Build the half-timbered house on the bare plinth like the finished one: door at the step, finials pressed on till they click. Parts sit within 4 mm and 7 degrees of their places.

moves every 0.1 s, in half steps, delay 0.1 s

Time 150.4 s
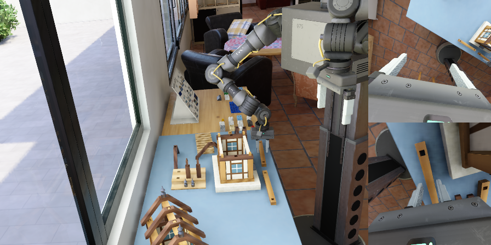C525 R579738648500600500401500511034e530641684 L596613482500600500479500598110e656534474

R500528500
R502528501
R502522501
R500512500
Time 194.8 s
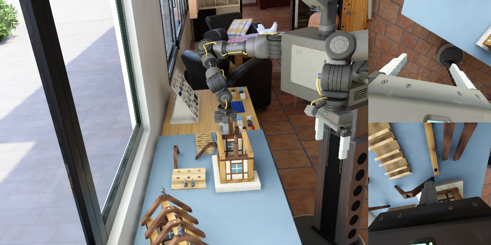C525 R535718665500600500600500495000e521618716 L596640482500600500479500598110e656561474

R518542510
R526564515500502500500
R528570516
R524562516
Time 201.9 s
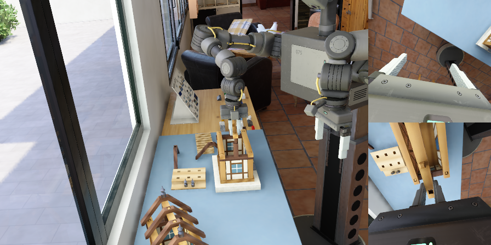C525 R539680593500600499600500498019e515586644 L596640482500600500479500598110e656561474

R500514500
R500518500
R500522500
R502524501
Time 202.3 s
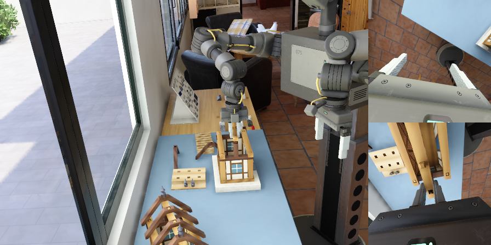C525 R539684593500600500600500498019e515589644 L596640482500600500479500598110e656561474

R500522500
R500516500
hold
hold
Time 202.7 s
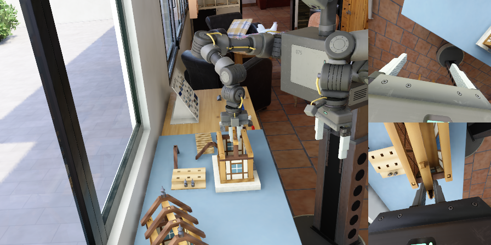C525 R539688593500600500600500498019e514592643 L596640482500600500479500598110e656561474

hold
R499502502500500500515
hold
hold
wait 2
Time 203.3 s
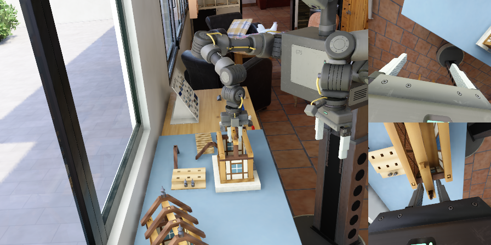C525 R539688593500600500600500498034e514593643 L596640482500600500479500598110e656561474

hold
R500486500
R500464500
R500440504500496500500
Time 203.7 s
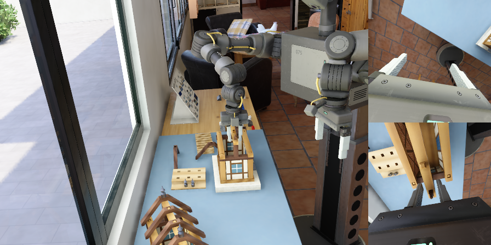C525 R538686593500600500600500498034e514592643 L596640482500600500479500598110e656561474

R497426512500492500500e510438524
R491432527500484500500
R488454540501474498500
R482480553501466498500
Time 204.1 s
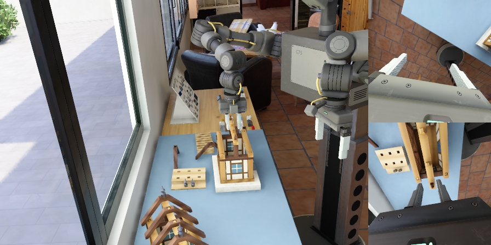C525 R537673597500600499600500506034e516581648 L596640482500600500479500598110e656561474

R480494559500462500500
R478500562500460500500
R479500561502460501500
R479502561502460501500
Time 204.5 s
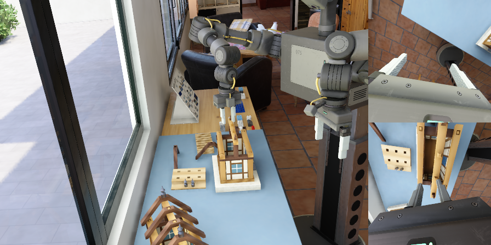C525 R533672608500600499595500532034e514579660 L595640482500600500479500598110e656561474

R479504561500460500500e499496565
R479510561500460500500e499502565
R479518561500460500500
R478528562500460500500
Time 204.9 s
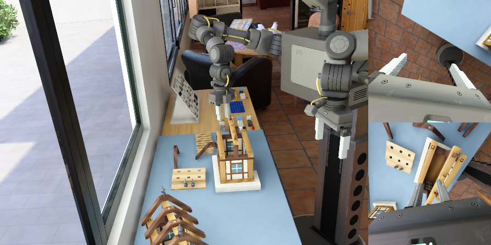C525 R529673621500600500582500558034e513579673 L596640482500600500479500598110e656561474

R478536562500460500500
R479540561500458500500
R479540561502458501500
R479540561502460501500
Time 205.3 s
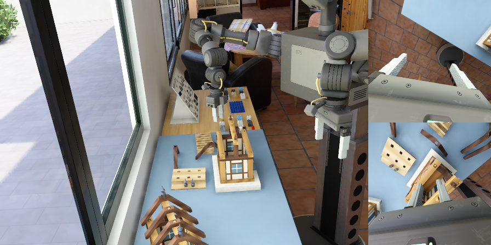C525 R524680633500600500561500579034e513586686 L596640482500600500479500598110e656561474

R479542561500460500500
R479546561500460500500e510530560
R479554561499460502500e512532555
R481570557499462502500
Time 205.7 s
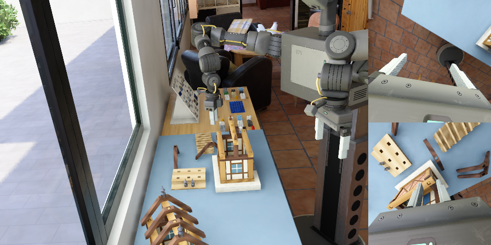C525 R520689646501600500537499593034e514593699 L596640482500600500479500598110e656561474

R482590553500464500500
R483598545500468500500e508580538
R486594540500474500500e507572531
R489578532499480502500
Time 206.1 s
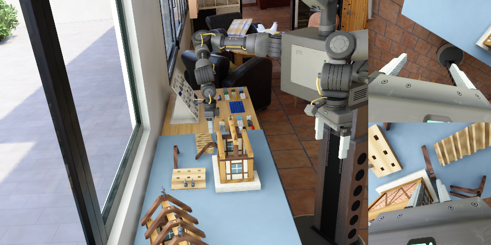C525 R516707656501600500514500599034e516605707 L596640482500600500479500598110e656561474

R493558523499484502500
R496534514499490502500
R498514506
R500504500
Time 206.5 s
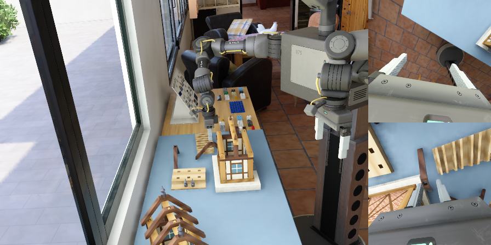C525 R514718660500600500504500600034e517613710 L596640482500600500479500598110e656561474

R500500500500500500500
R500500500
hold
hold
R500500500500500500519
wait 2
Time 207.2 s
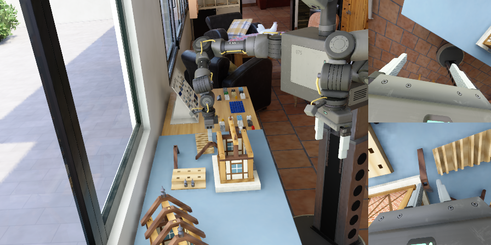C525 R514718660500600500504500600034e517613710 L596640482500600500479500598110e656561474

hold
hold
R501506498
R501514498
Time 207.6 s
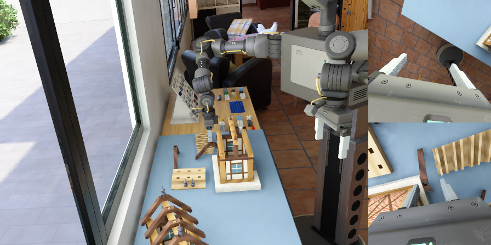C525 R514719660500600500504500600053e517614710 L596640482500600500479500598110e656561474

R500524500
R500530500
R500526500
R500518500
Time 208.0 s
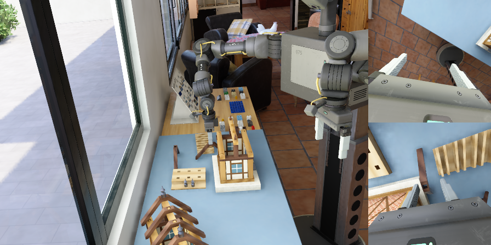C525 R514723660500600500504500600053e517616709 L596640482500600500479500598110e656561474

hold
hold
hold
R500500500500500500460
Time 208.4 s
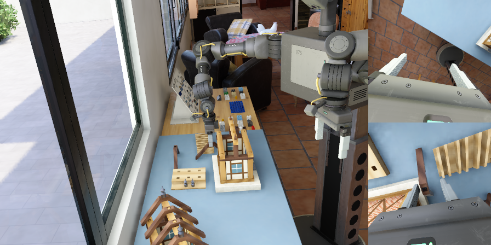C525 R514725660500600500504500600053e517618708 L596640482500600500479500598110e656561474

R500500500500500500460
R500500500500500500460
R500500500500500500460
R500500500500500500467
hold
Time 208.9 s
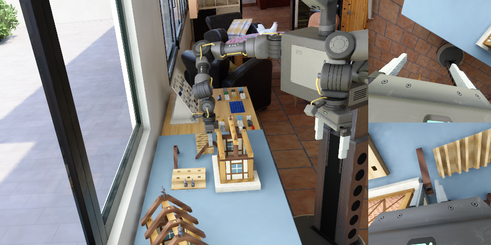C525 R514725660500600500504500600019e517618708 L596640482500600500479500598110e656561474

R500498500
R500484500
R500468500
R501452498
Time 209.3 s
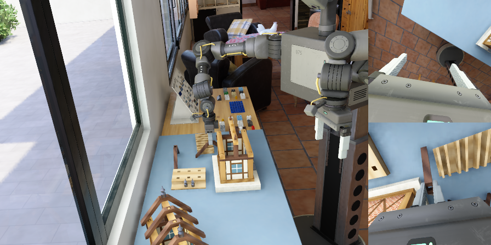C525 R514724660500600500504500600017e517617709 L596640482500600500479500598110e656561474

R501438498
R504418495e501448507
R506400490
R507390483
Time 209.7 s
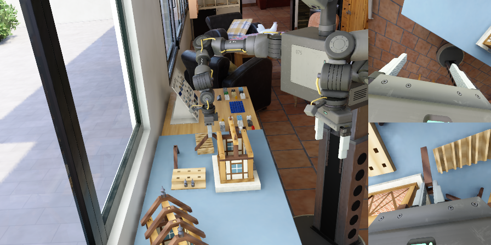C525 R515712660500600500504500600017e517610711 L596640482500600500479500598110e656561474

R508388482
R508388480
R508388480e509426495
R508388480e514410488
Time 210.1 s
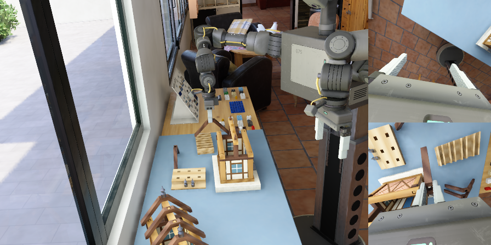C525 R516689656500600500504500600017e519597712 L596640482500600500479500598110e656560473

R509388478501498498500e518406484
R510388476e523402481
R513394473e524412480
R519412460e516430468
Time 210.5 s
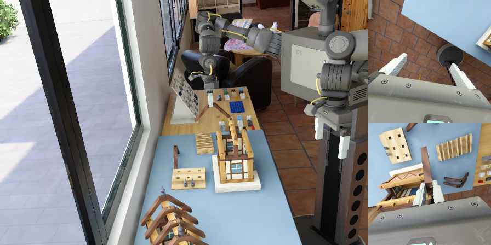C525 R518666652500600500503500600017e522579710 L596640482500600500479500598110e656561474

R523436445500500500500e506446450
R531474426
R535506411
R540536404
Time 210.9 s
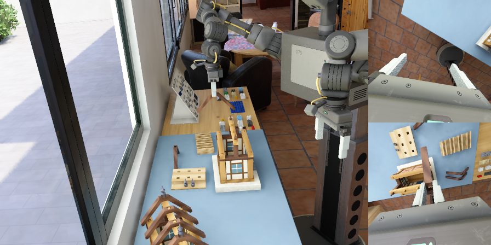C525 R523653641500600500503500600017e524567700 L596639482500600500479500598110e656561474

R539552406500498500500
R537562411e472524386
R535566417e476532390
R533564427e483536402
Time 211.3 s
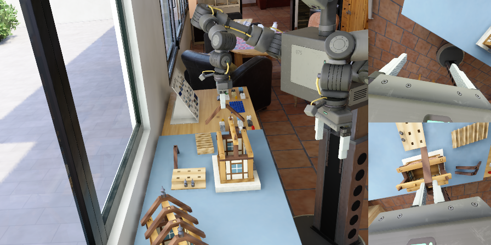C525 R531662622500600501502499600017e518569677 L596640482500600500479500598110e656561474

R529558436e487538417
R521544450e492534436
R514530467498500499500e498522458
R507516483
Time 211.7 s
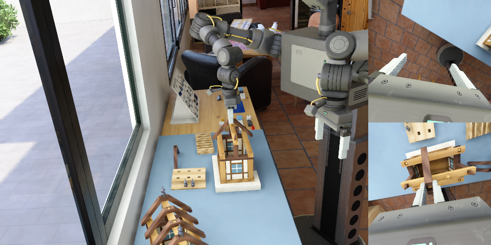C525 R537674609500600501502499600017e515576658 L596640482500600500479500598110e656561474

R504506495
hold
hold
hold
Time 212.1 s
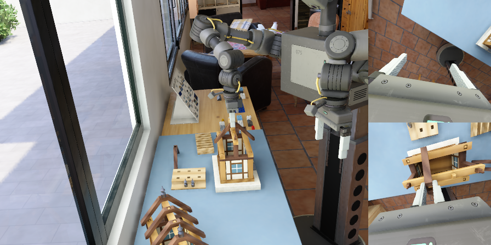C525 R538676606500600500502500600017e515578656 L596640482500600500479500598110e656561474

R498502499
R500506500
R499510502
R499510502
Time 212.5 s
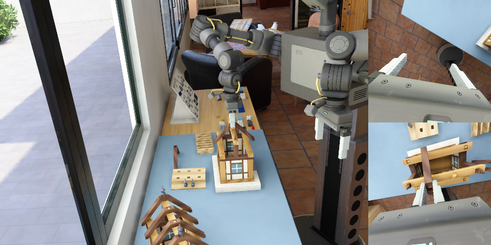C525 R538676606500600500502500600017e515578655 L596640482500600500479500598110e656561474

R500514500
R500516500
R500516500
R500514500
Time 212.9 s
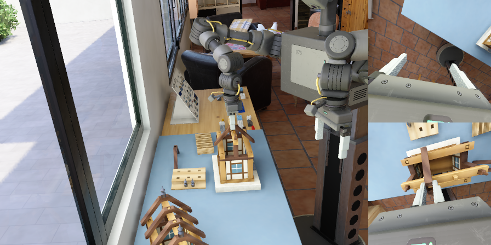C525 R538679606500600500502500600017e514580655 L596640482500600500479500598110e656561474

R502512501
R502510501
R500510500
R500512500
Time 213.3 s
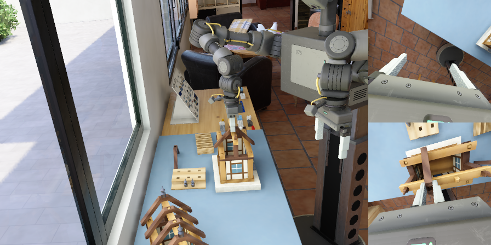C525 R538682606500600500502500600017e514583654 L596640482500600500479500598110e656561474

R500510500
hold
R500502500
hold
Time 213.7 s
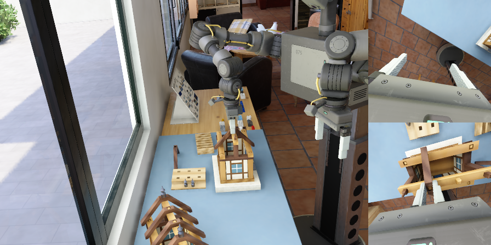C525 R538684606500600500502500600017e513584654 L596640482500600500479500598110e656561474

hold
R502502501500500500517
hold
hold
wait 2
